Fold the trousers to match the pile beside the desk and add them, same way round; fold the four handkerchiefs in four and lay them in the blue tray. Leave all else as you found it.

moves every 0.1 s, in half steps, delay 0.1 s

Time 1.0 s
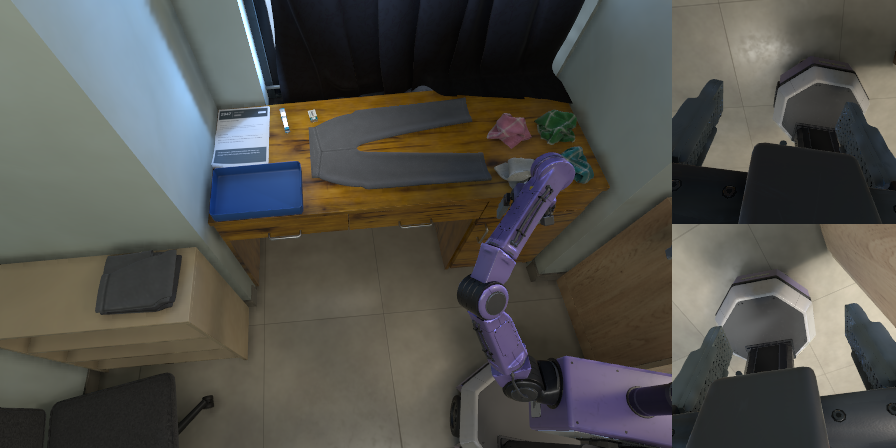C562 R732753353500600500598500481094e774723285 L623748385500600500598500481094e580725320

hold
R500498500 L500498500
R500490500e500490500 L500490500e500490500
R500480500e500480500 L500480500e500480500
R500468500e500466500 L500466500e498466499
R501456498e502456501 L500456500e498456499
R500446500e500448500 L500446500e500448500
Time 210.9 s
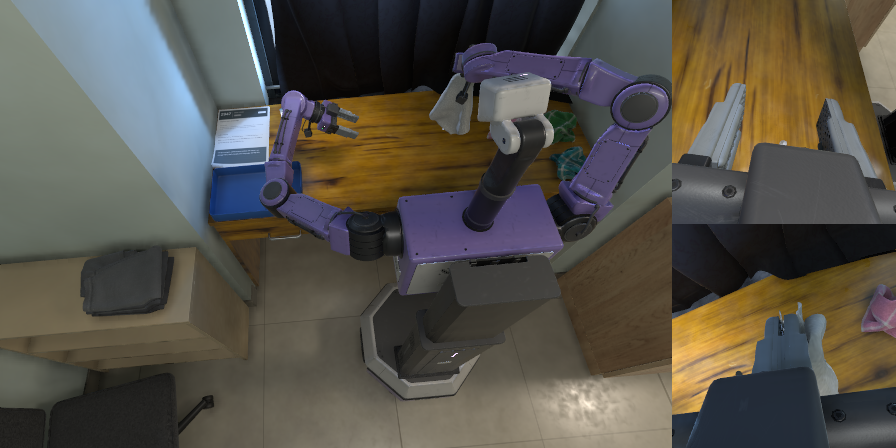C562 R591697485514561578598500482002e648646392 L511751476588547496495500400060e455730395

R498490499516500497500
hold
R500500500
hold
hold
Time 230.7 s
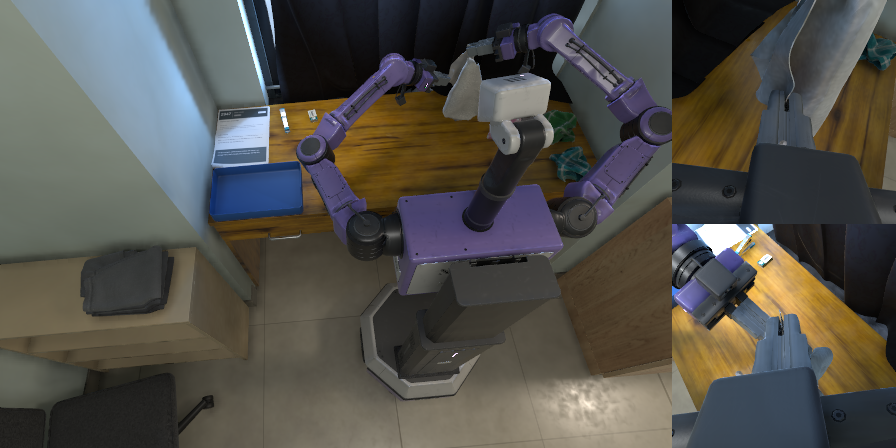C562 R593694495422550538543499590002e687690412 L583721495583547530534499406002e481715420

hold
hold
R498500499498500499500 L473470498501506503500
L447440493501510503500e484482492
Re497496501 L427414491501514504500e480470489
R498498499500500500538 L426414488499516504500e484466491
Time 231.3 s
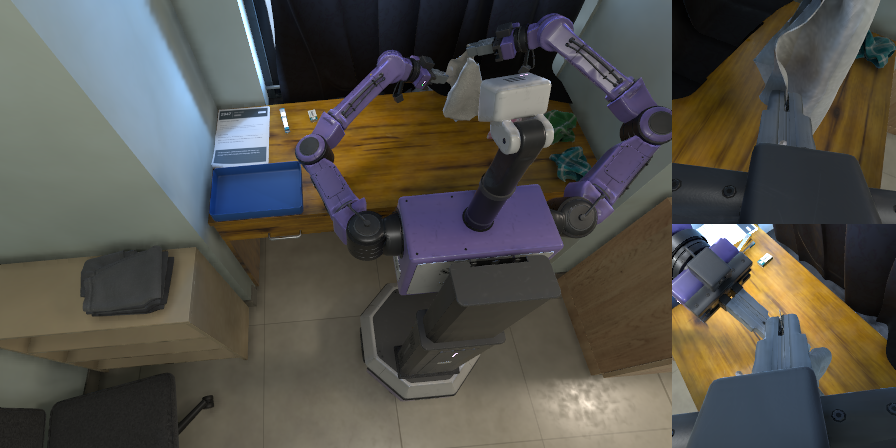C562 R593694495422550537543500590002e686689412 L578715495583548527531500405002e478713419

R501500498 L444432490499512504500e491472495
R505502497 L466458493
R507504498 L483476494
R509506497500498500510 L487484494
R526514492500492500500 L477476486499504502500
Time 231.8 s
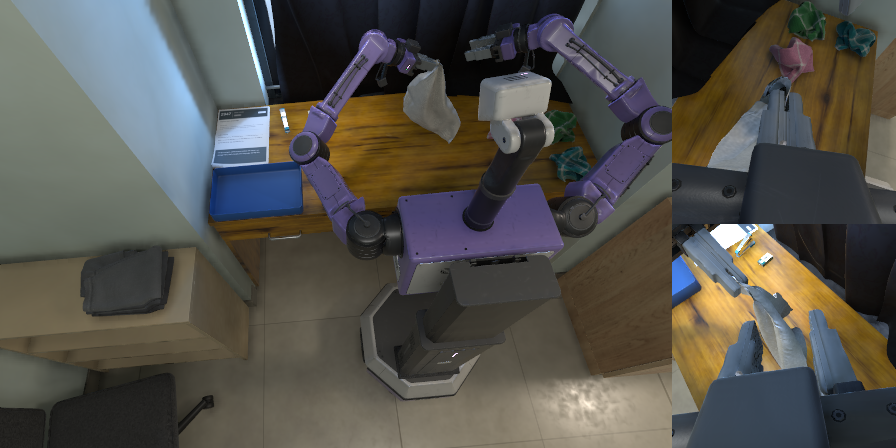C562 R593695495422550537543500590050e687689411 L568704493584550522525500403002e477709418

R543522485500484500500 L466470476501508504500
R561528482500480500500 L457464471500512506500
R566530480500476500500 L456462467500512506500
R566530480500476500500e521536486 L454460466498512506500
R561534480498476499500 L454462468498512506500
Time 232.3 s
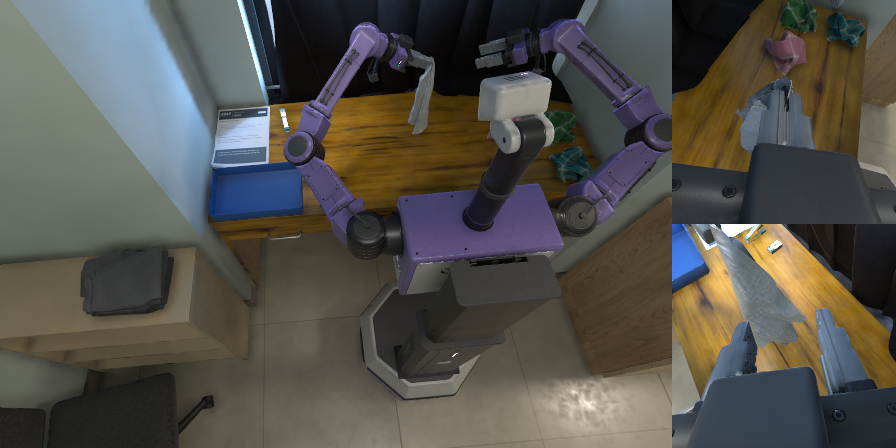C562 R603700492418550528532500595050e692695408 L561697488583553517519501402002e473705415

R546550482498478499500 L463472473499510504500
R527570482500480500500 L472482478499508504500
R512584483499482502500 L480490483
R506590483499482502500 L482492484499504502500
R506590483499482502500 L482494485499504502500
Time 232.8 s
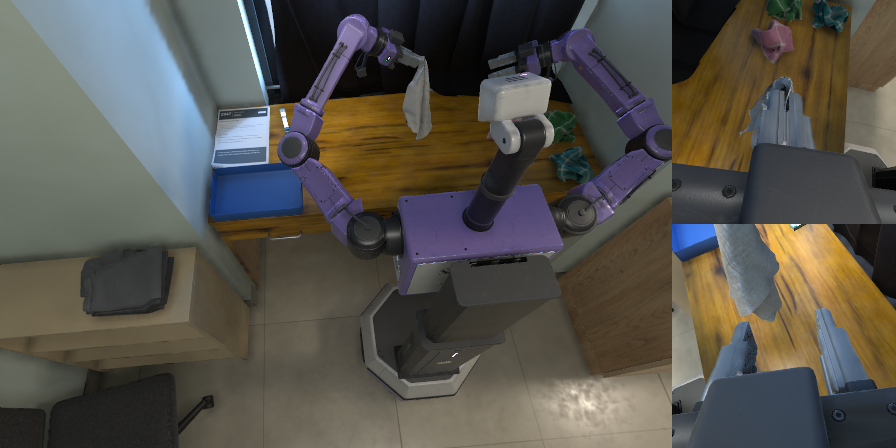C562 R611713488414550515517500599050e695702406 L554692483583555512514500401002e470702413

R506590483499482502500 L480492483499506502500
R506590481499482502500 L482492484
R506590483499484502500 L482492484499506502500
R506590483501484503500 L482494484e493504496
R506590483501482503500 L480494483499504502500
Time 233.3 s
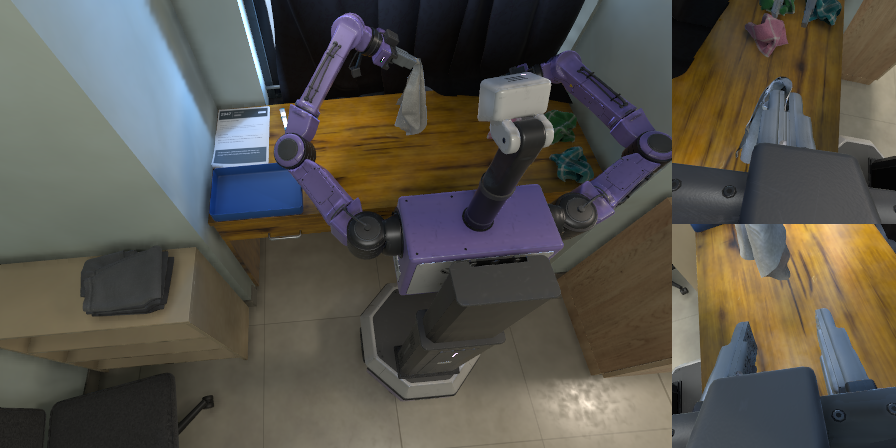C562 R612732485412548503504501600050e695708407 L550691479582556509510500401002e468702411

R506590481502482501500 L480494483499504502500
R506584483500482500500 L482492485499504502500
R506560489e496524507 L489494490e497496497
hold
R503510499
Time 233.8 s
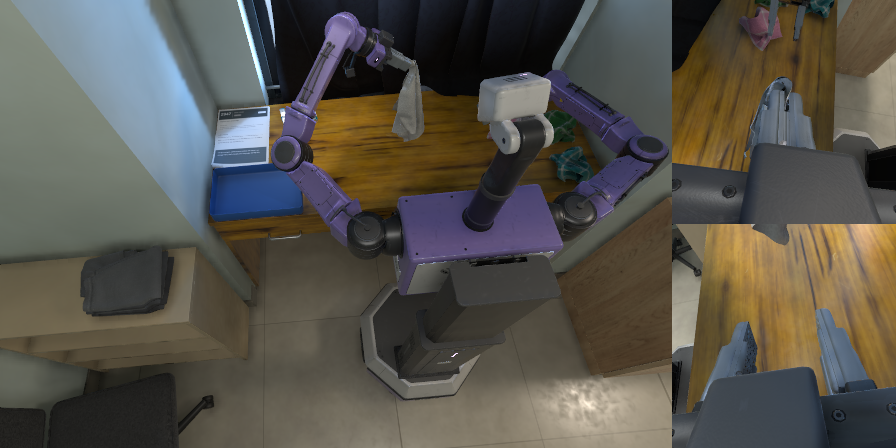C562 R613749481412547493492500600050e694713408 L546689476582557507508500400002e467702410

R501500498500500500500
hold
hold
hold
hold
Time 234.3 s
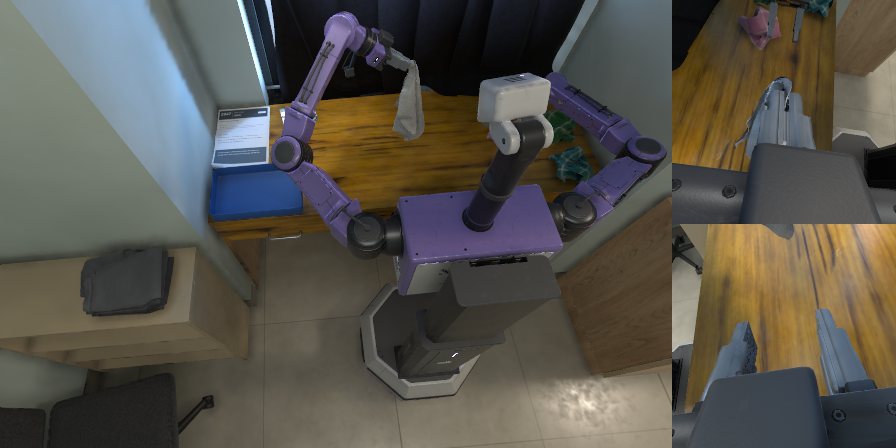C562 R614749481412547493492500600050e695713408 L546689476582557506508500400002e467702410

R500498500
hold
hold
hold
hold
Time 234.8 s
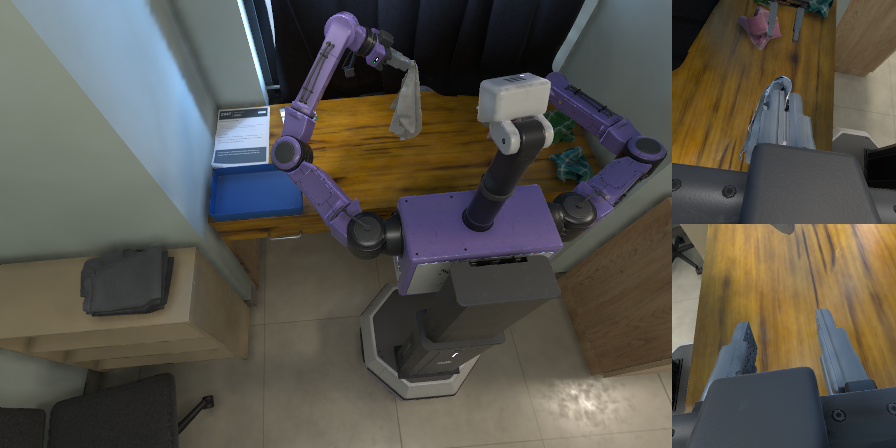C562 R614749481412547493492500600050e695713408 L546689476582557506508500400002e467702410

hold
hold
hold
hold
hold
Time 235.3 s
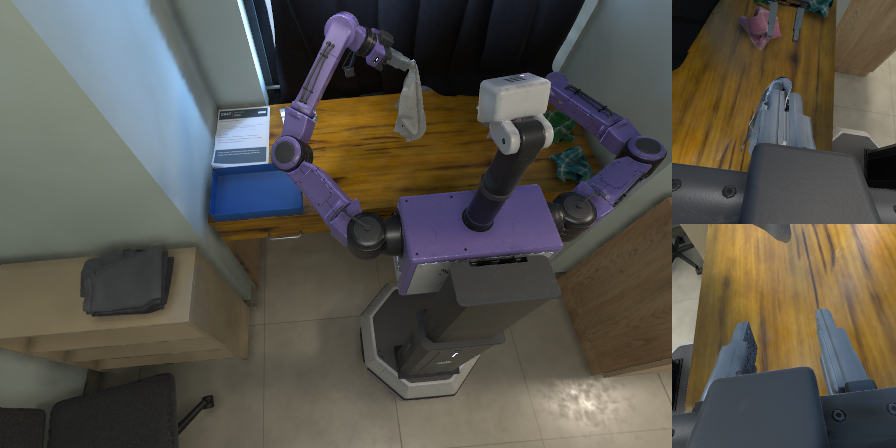C562 R614749481412547493492500600050e695713408 L546689476582557506508500400002e467702410

hold
hold
hold
hold
hold
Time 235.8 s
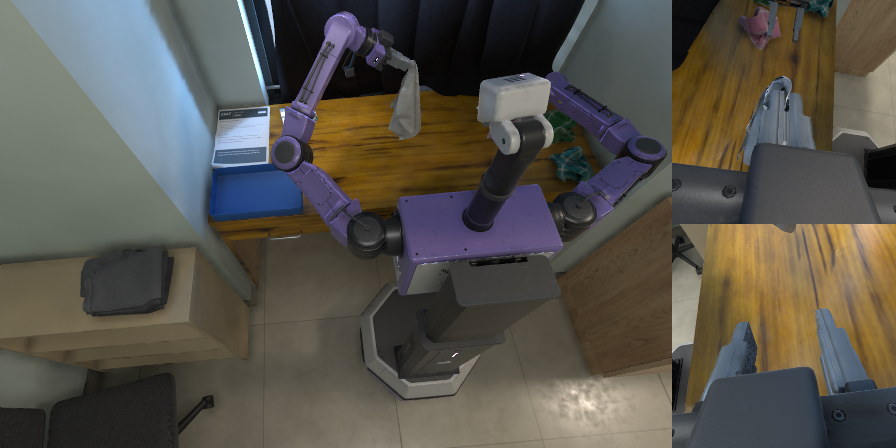C562 R614749481412547493492500600050e695713408 L546689476582557506508500400002e467702410

hold
hold
hold
hold
hold
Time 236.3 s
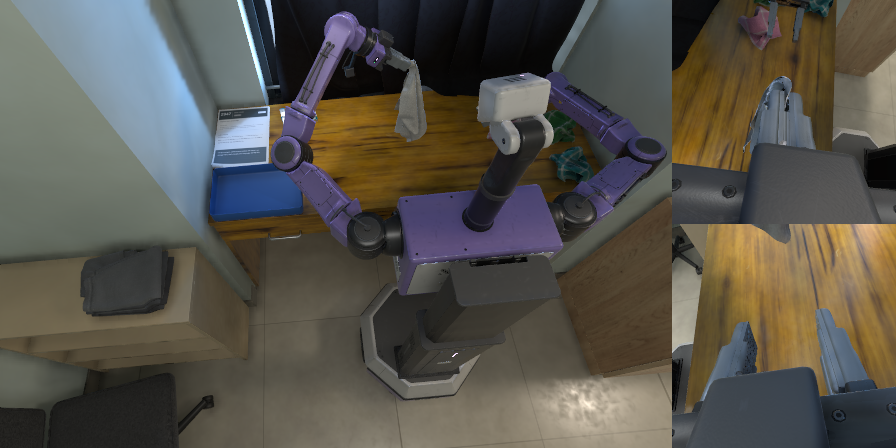C562 R614749481412547493492500600050e695713408 L546689476582557506508500400002e467702410

hold
hold
hold
hold
hold
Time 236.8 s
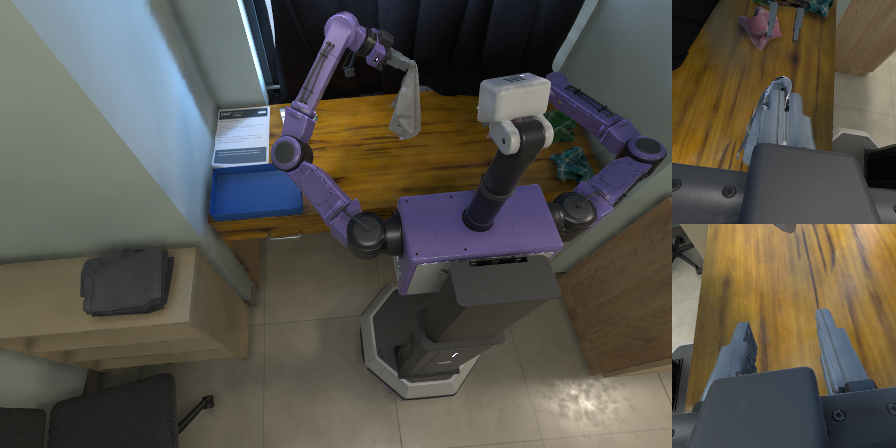C562 R614749481412547493492500600050e695713408 L546689476582557506508500400002e467702410

hold
hold
hold
hold
hold
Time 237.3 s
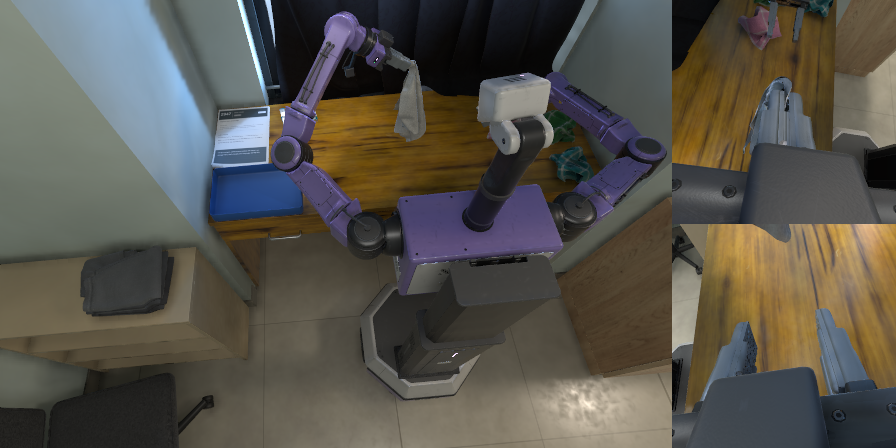C562 R614749481412547493492500600050e695713408 L546689476582557506508500400002e467702410

hold
hold
hold
hold
hold
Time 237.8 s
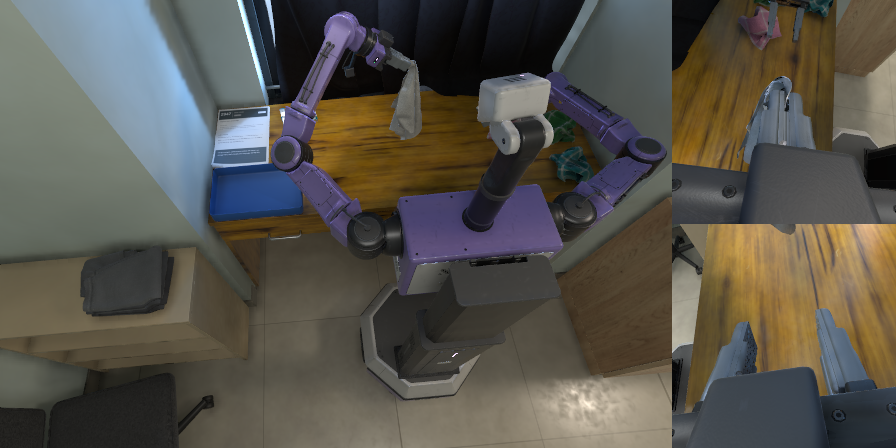C562 R614749481412547493492500600050e695713408 L546689476582557506508500400002e467702410

hold
hold
hold
hold
hold
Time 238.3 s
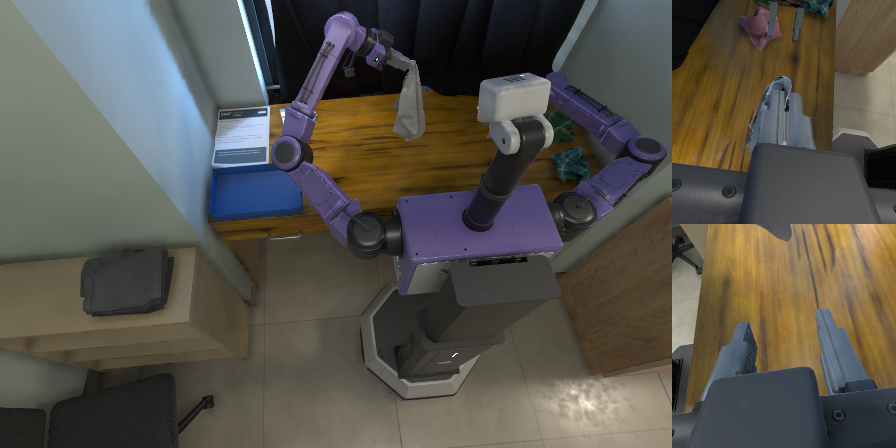C562 R614749481412547493492500600050e695713408 L546689476582557506508500400002e467702410

hold
hold
hold
L501498503502488501500
L505498504502476501500
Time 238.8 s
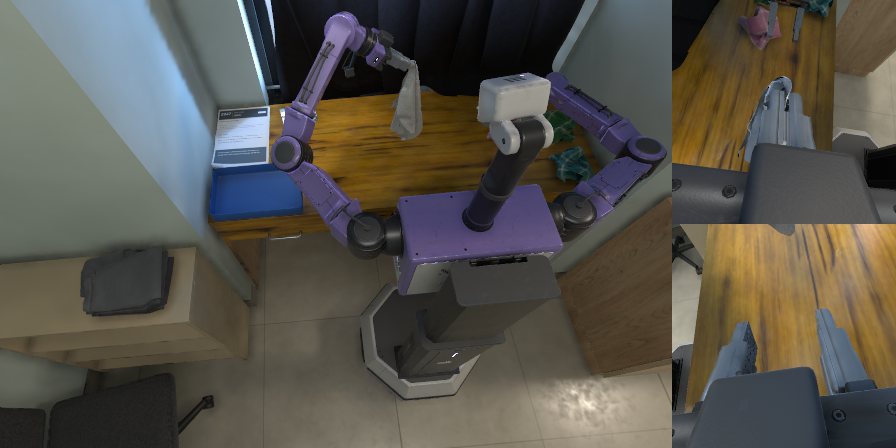C562 R614749481412547493492500600050e695713408 L546689476582557506508500400002e467702410

L506496506500466500500
L508496507501464498500
L508496509501464498500
L508496509500464500500
L506496508500462500500
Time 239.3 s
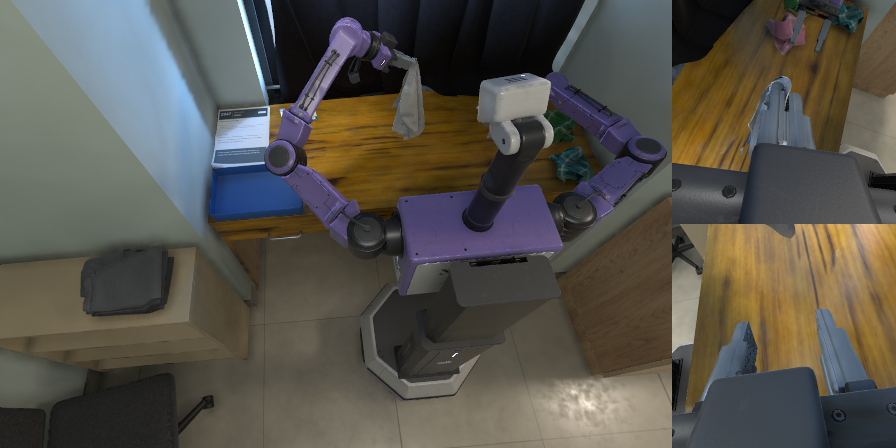C562 R614749481412547493492500600050e695713408 L548689478578557526532500405002e462700405

L506496506500462500500e487488483
L506496506500462500500e490490486
L506496506500462500500
L504496508500462500500
L504496508500462500500
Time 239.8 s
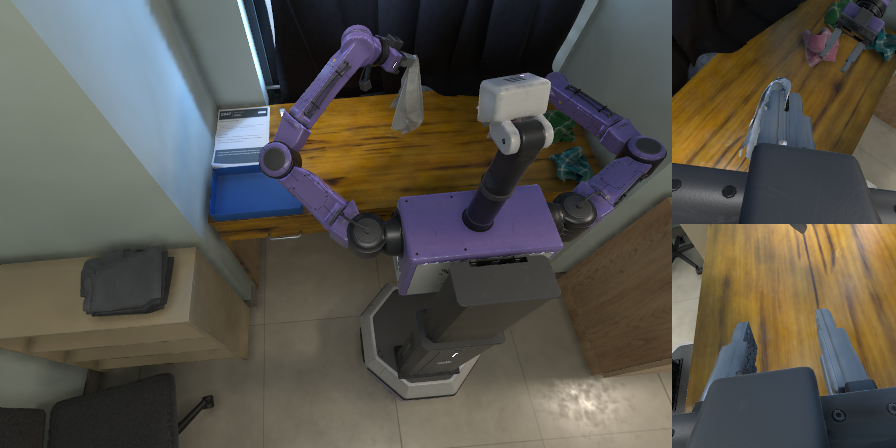C562 R614749481412547493492500600050e694713408 L549688480567557547557500418001e460697402

L504496508500462500500
L504496506502462501500
L504498506502464501500
L503498505500464500500e510476501
L503498505500462500500
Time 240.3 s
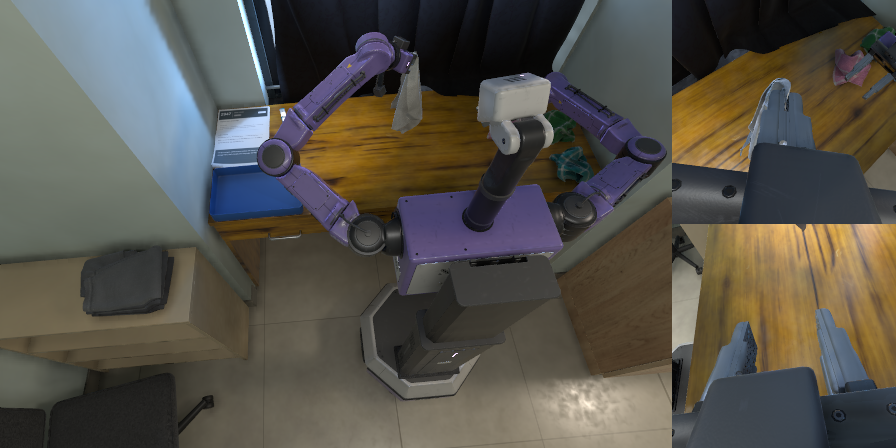C562 R614749481412547493492500600050e694713408 L550687481554557562575501434001e460692401

L503496505500462500500
L503496505500462500500
L503496503500462500500
L501496503500462500500
L501496503502464501500e527470509
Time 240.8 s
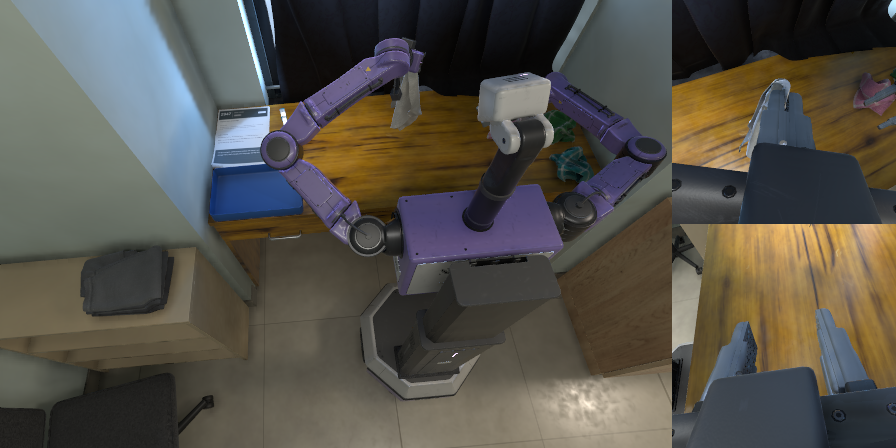C562 R614749481412547493492500600050e694713408 L551687482533557575592500460001e465684402

L501498503501474498500
hold
L499500502
hold
hold
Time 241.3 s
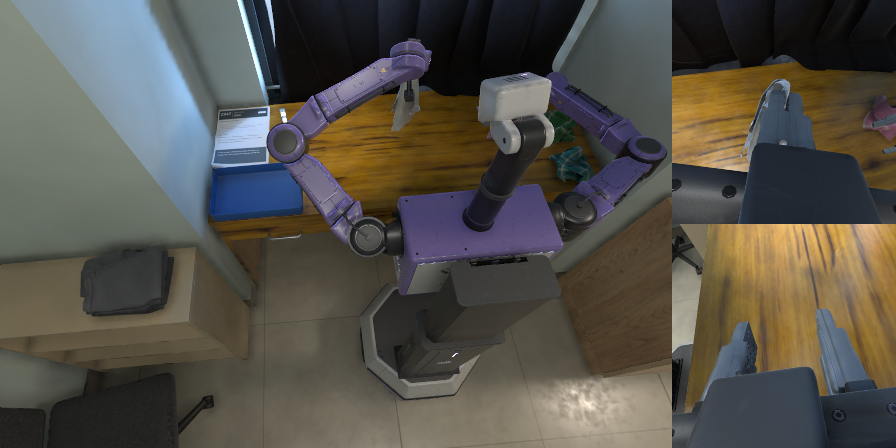C562 R614749481412547493492500600050e694713408 L551687483522557579596500473001e467681403

hold
hold
hold
hold
hold
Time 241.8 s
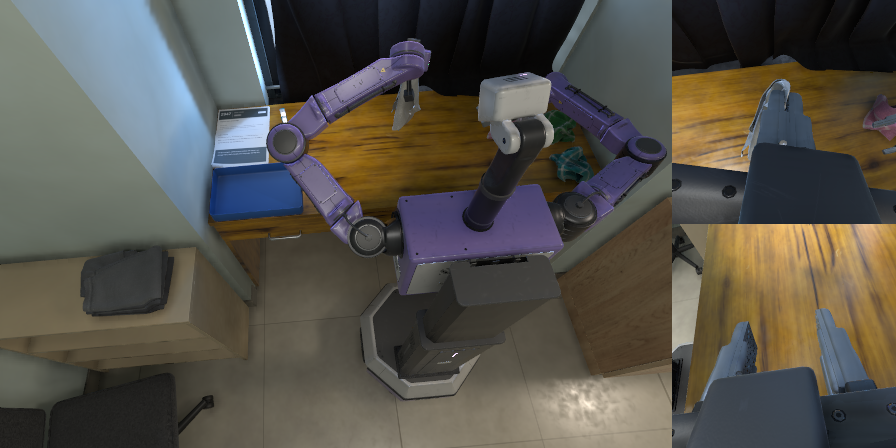C562 R614749481412547493492500600050e694713408 L551687483522557579596500473001e467682403

hold
hold
hold
hold
hold
hold
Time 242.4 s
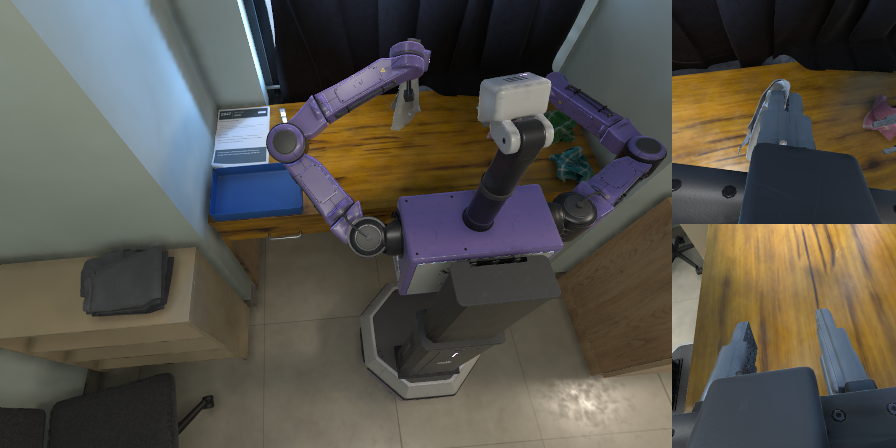C562 R614749481412547493492500600050e694713408 L551687483522557579596500473001e467682403

hold
hold
hold
hold
hold
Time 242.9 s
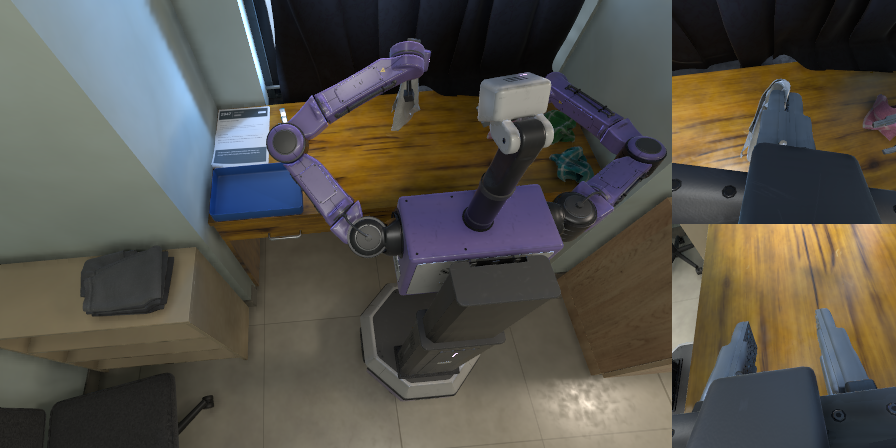C562 R614749481412547493492500600050e694713408 L551687483522557579596500473001e467682403

hold
L501500498492508506500
L501500496484516511500
L503500497478522516500
L503502497475524517500
L503502497475524517500
L501500496473524516500
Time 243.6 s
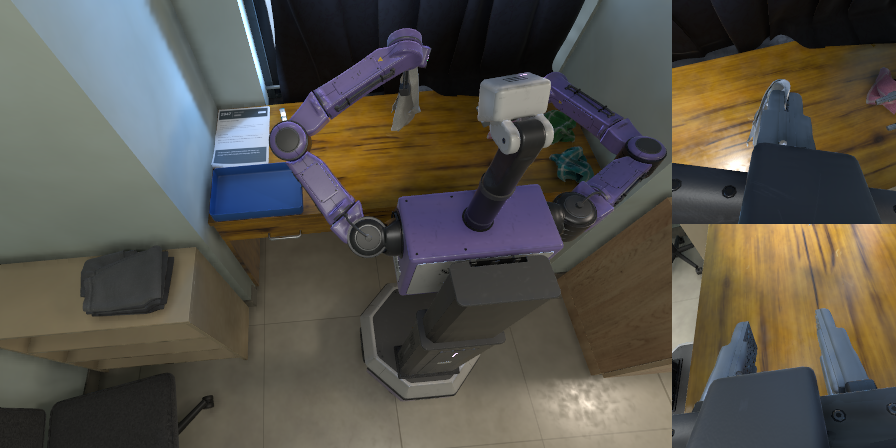C562 R614749481412547493492500600050e694713408 L551687482526567570593503463001e470680404

L501500496475524517500
L501500496475524517500
L501500496475526517500
L501500496475526517500
L499500496475524517500
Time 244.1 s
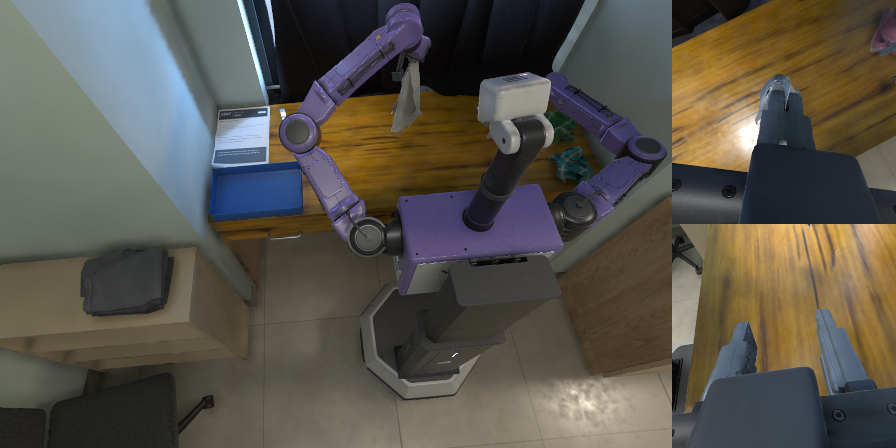C562 R614749481412547493492500600050e694713408 L551687482527582551584506446001e476678407

L499500496475524517500e546492521
L497498495475524517500
L499498496475524517500
L499498496475524517500
L499498496475524517500
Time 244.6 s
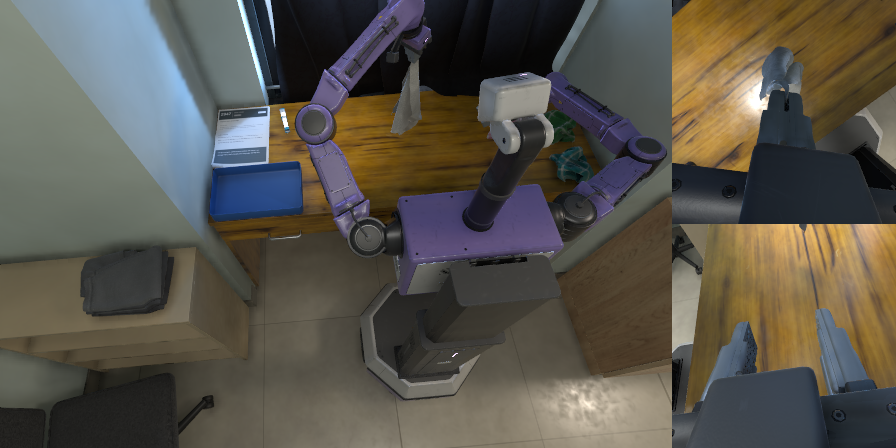C562 R614749481412547493492500600050e694713408 L551687481524593529572504430001e486675412

L499500496479526518500
L502500494485528520500
L502502494490528524500
L502500494492528525500
L502500494492528525500
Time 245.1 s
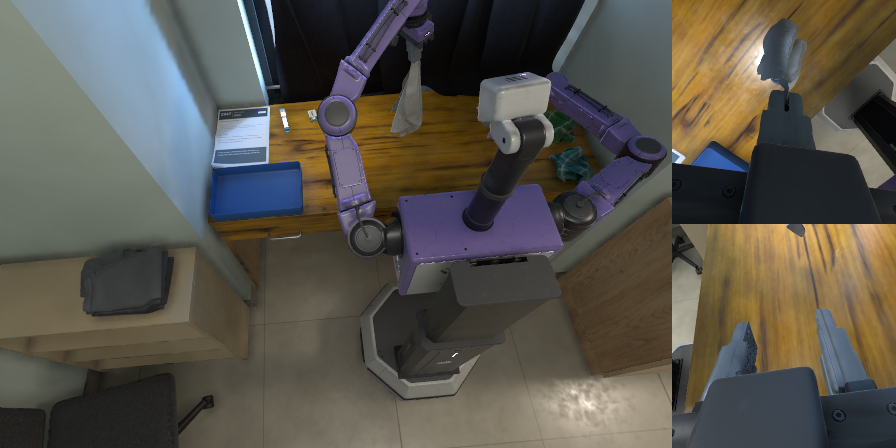C562 R614749481412547493492500600050e694713408 L551687480512599511555502416001e501672414

L504500495490528524500
L502500494490530524500
L502500494490530524500e563486494
L501498496492530525500
L501498496492528523500
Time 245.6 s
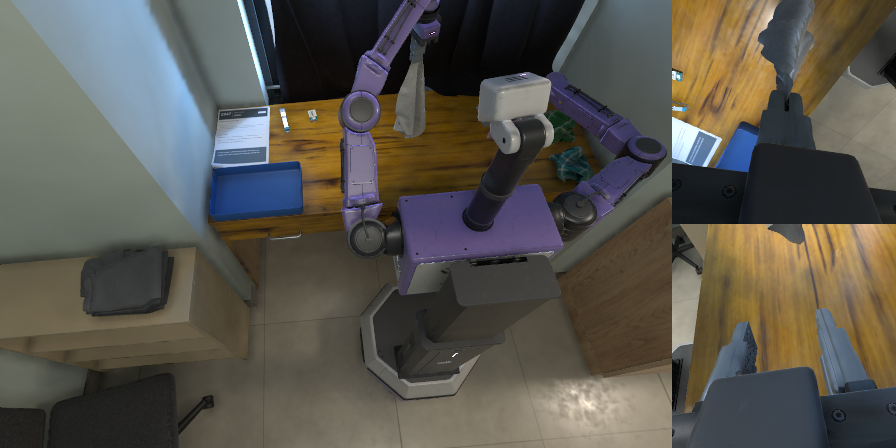C562 R614749481412547493492500600050e694713408 L552687479498600503537504407001e511670414

L503498497492528523500e571496490
L501502496490528524500
L501500496491526522500
L501500496491524520500e575504485
L501496498495520515500
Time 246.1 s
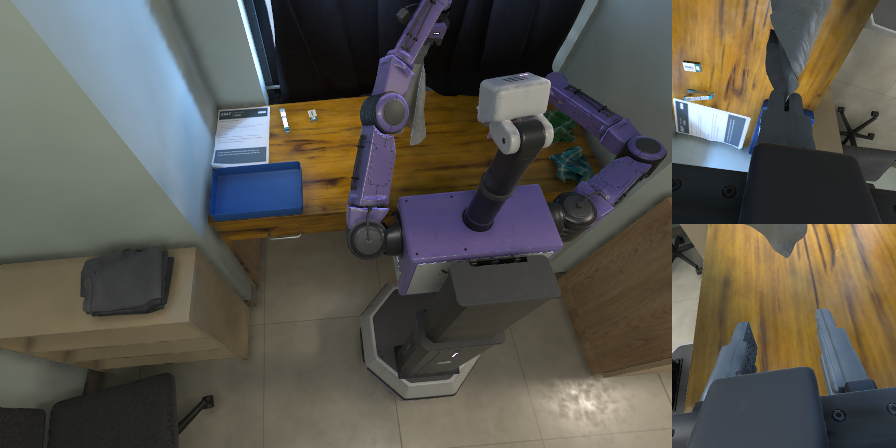C562 R614749481412547493492500600050e694713408 L552687478479598498515501401001e529669411

L501494498499512510500
hold
hold
hold
hold
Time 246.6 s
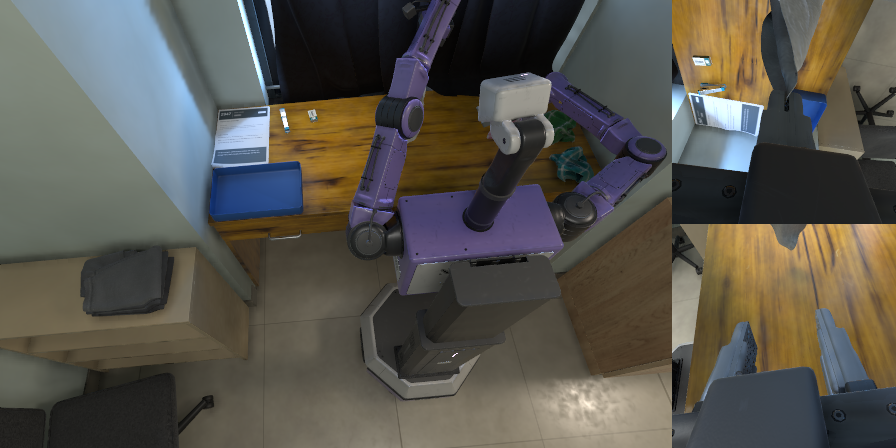C562 R614749481412547493492500600050e694713408 L552687478474596498508500400001e533670410

hold
L500500500
hold
hold
hold
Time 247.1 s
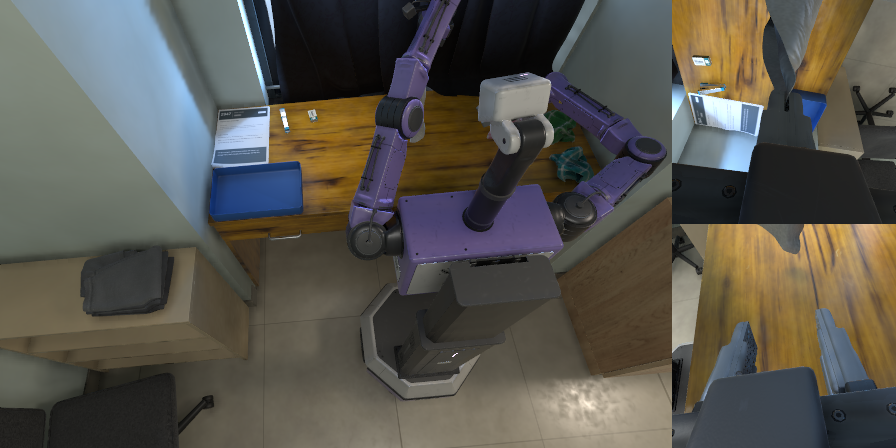C562 R614749481412547493492500600050e694713408 L552687478474596498508500400001e533670410

hold
hold
hold
hold
hold
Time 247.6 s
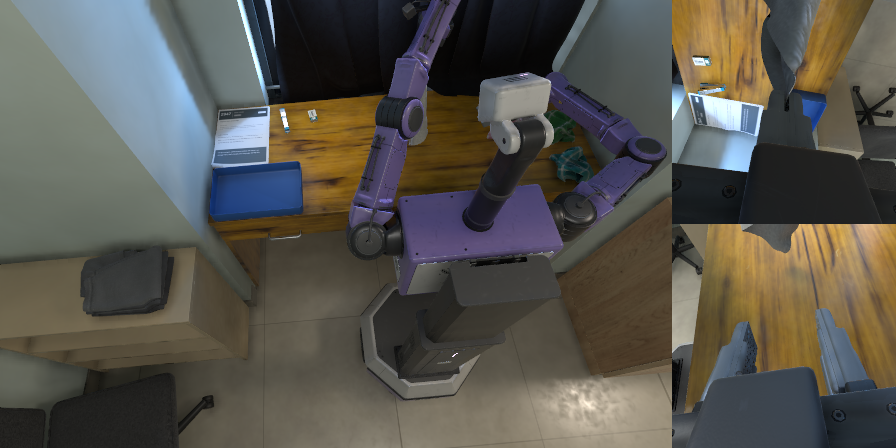C562 R614749481412547493492500600050e694713408 L552687478474596498508500400001e533670411

hold
hold
hold
hold
hold
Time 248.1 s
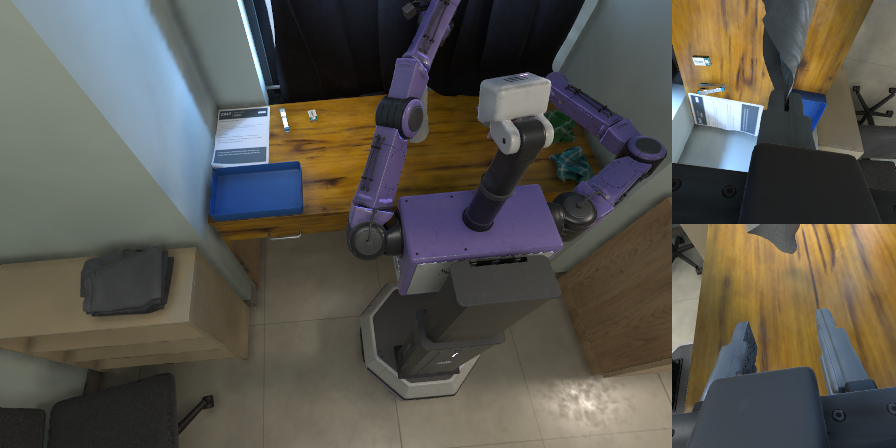C562 R614749481412547493492500600050e694713408 L552687478474596498508500400001e533670411

hold
hold
hold
hold
hold
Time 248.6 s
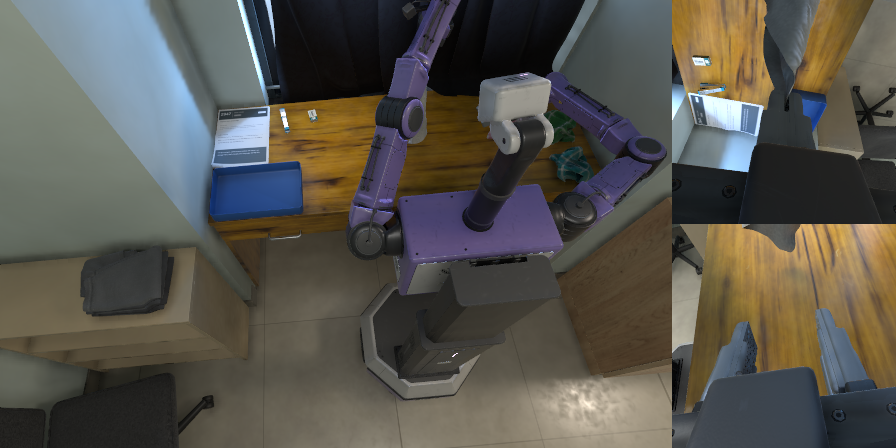C562 R614749481412547493492500600050e694713408 L552687478474596498508500400001e533670411

hold
hold
hold
hold
hold
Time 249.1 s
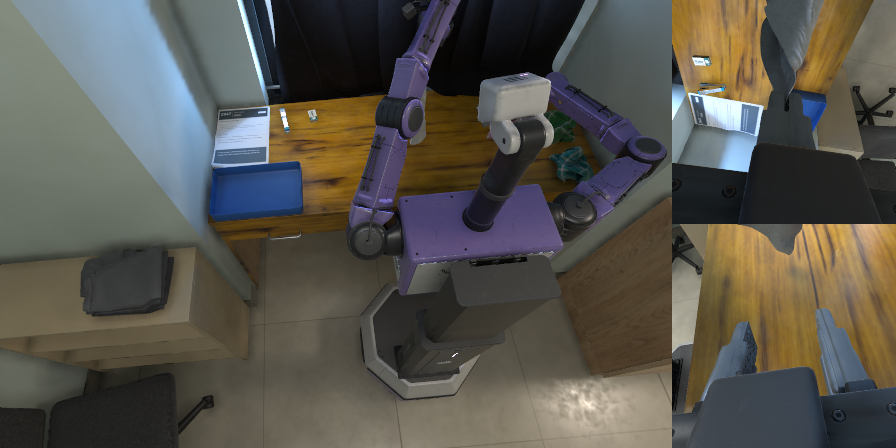C562 R614749481412547493492500600050e694713408 L552687478474596498508500400001e533670411

hold
hold
hold
hold
hold
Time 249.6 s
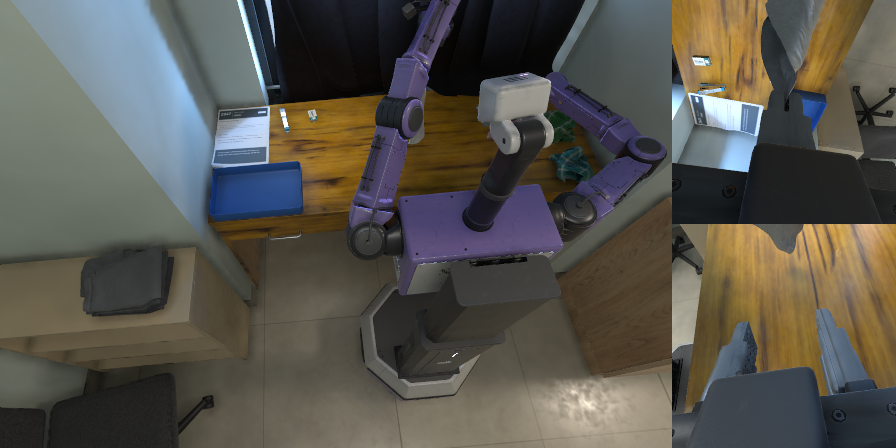C562 R614749481412547493492500600050e694713408 L552687478474596498508500400001e533670411

hold
hold
hold
hold
hold
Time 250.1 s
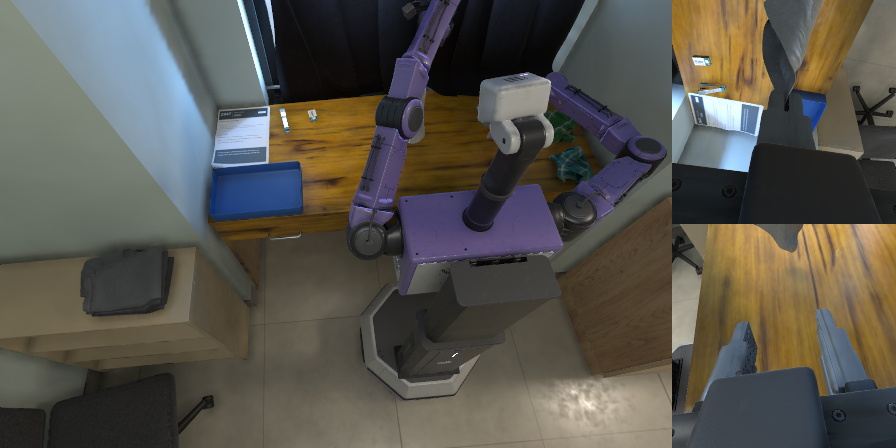C562 R614749481412547493492500600050e694713408 L552687478474596498508500400001e533670411

hold
hold
hold
hold
hold
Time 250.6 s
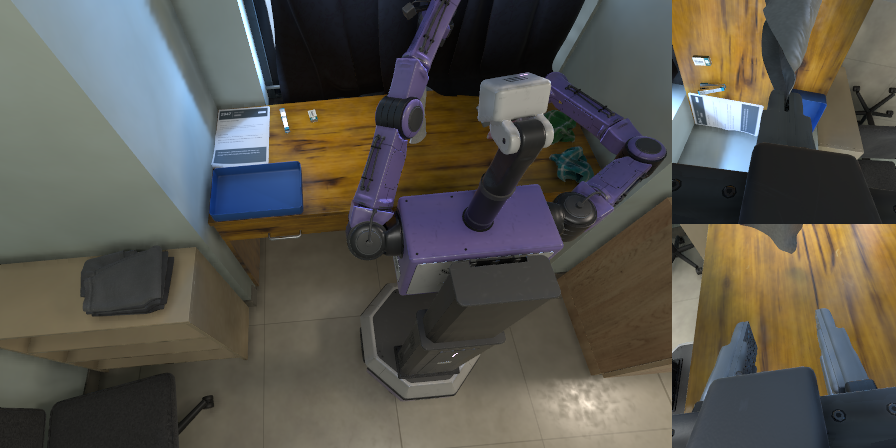C562 R614749481412547493492500600050e694713408 L552687478474596498508500400001e533670411

hold
hold
hold
hold
hold
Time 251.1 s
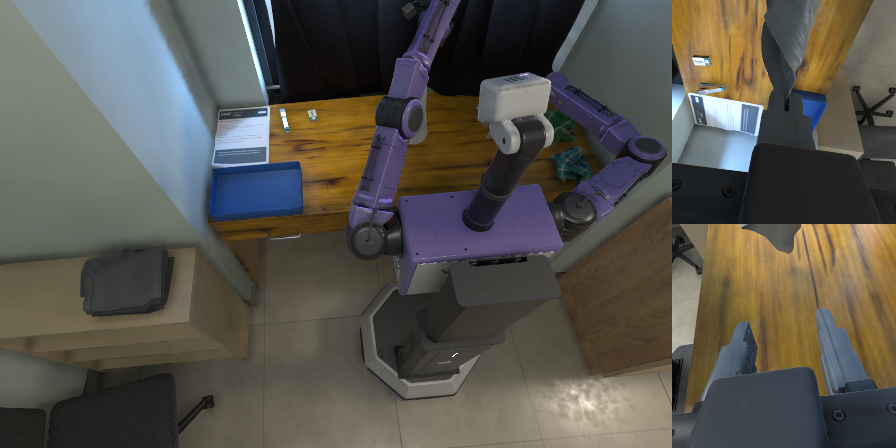C562 R614749481412547493492500600050e694713408 L552687478474596498508500400001e533670411

R492496497499498504500 L497500497497512495500e488478485
R484494497500496506500 L496500494496524492500
R478492495499494508500 L494498494497532489500
R477490494499494508500 L494498492498536487500
R474490496499494510500 L494498492498536487500
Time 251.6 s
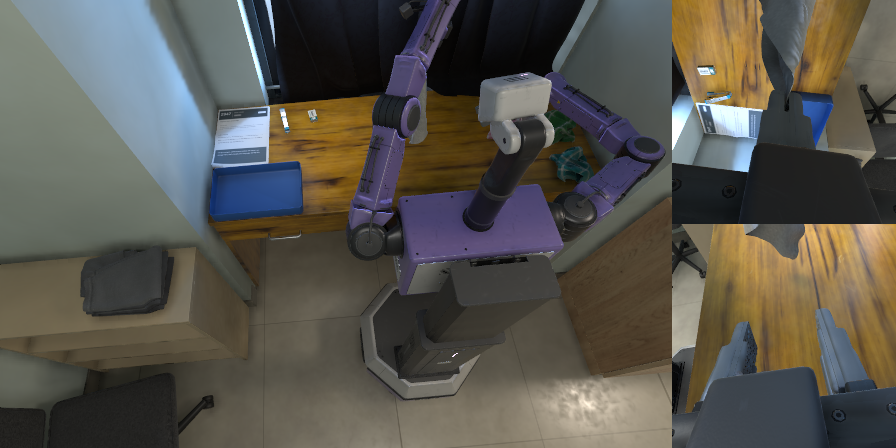C562 R612748481411545491490500600050e694714409 L552687477477597499498498400001e530665408

R476490496499494510500 L494500492498536487500
R476490496501494511500 L494500492498536487500
R478490497501494511500 L495500490498536487500
R476490496499494510500 L495498490497536489500
R477492494499494510500 L495498490497536489500
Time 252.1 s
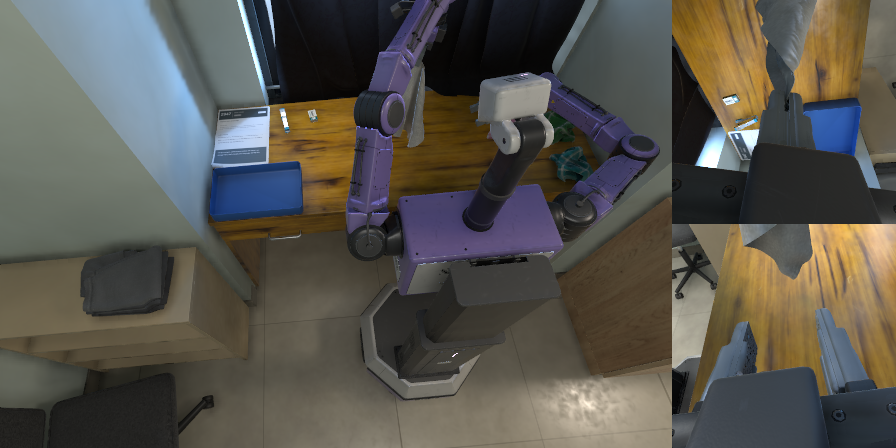C562 R606746480408537486485500599050e692715412 L551687475488599503469499405001e518658403

R478492495499496508500 L497500491500536494500
R481494494499496508500 L499500491503538499500
R481494494498496506500 L499500491504540501500
R481494494498496506500 L501498492505542504500
R481494494498496506500 L501498492505542504500e470498496
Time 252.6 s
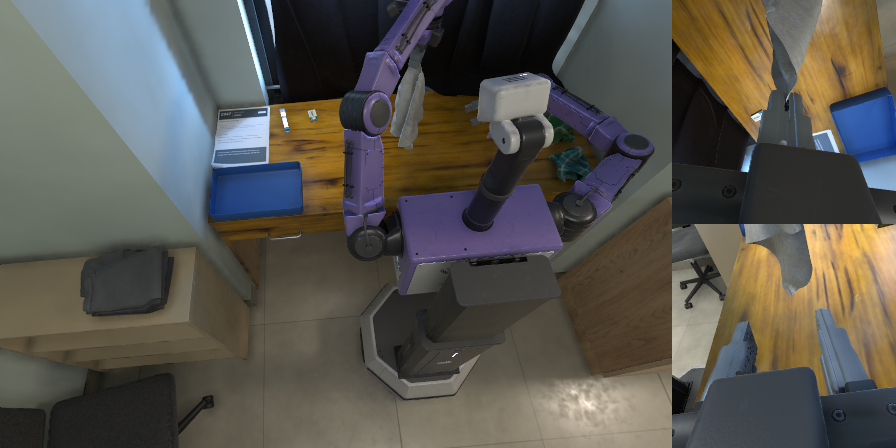C562 R602744479407532483482500598050e690716414 L550687473492599506444501417001e511656401

R480494496499496508500 L501500492505542504500
R481494494499496508500 L499500491503542503500
R481496494500496506500 L499500491503542503500
R483496494498496506500 L501498492505542504500
R483494494498496506500 L501500490505542504500
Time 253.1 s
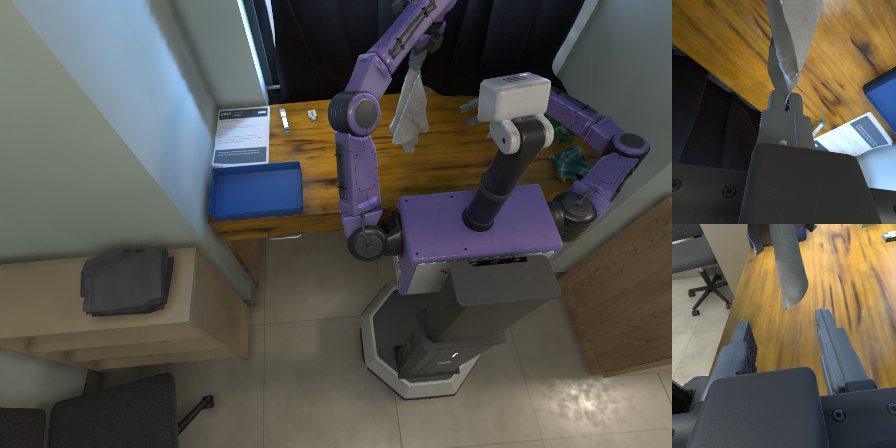C562 R598744478406527480479500598050e689717415 L550687472492599512423501436001e506656401

R483494494498496506500 L501500490505542504500
R481494494500496506500 L501500492505542504500
R481496494499496508500 L501498492505542504500
R481496494497496508500 L501498492503540503500
L500500494502528501500
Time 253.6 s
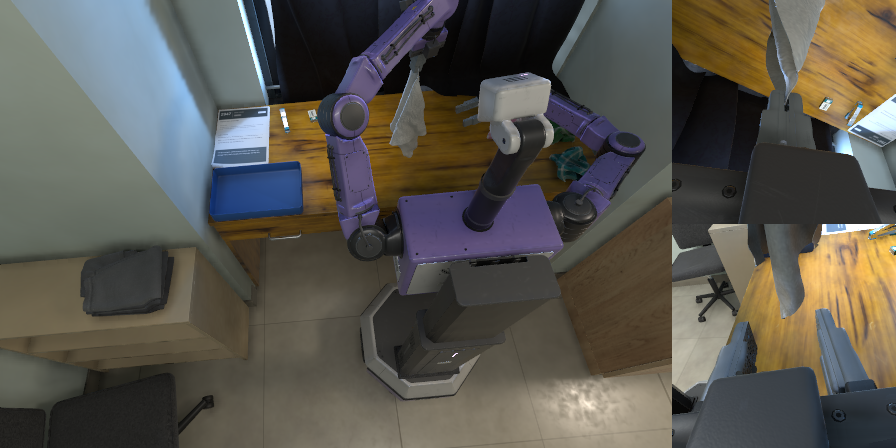C562 R594742476405522477476500597050e687718417 L550687470494598519406500466001e499657400

R494498498499498502500 L501500496
hold
hold
hold
hold
